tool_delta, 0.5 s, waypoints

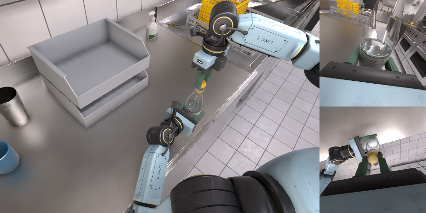R 181 434 493, 0 100 0, 69 0 72, 30. L 192 591 507, 65 18 74, 75 -1 -66, 61. Camera 698, 7 75 65, 100 -10 0

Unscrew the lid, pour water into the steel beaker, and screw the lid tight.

R500500462500500500492 L494466432508500480496
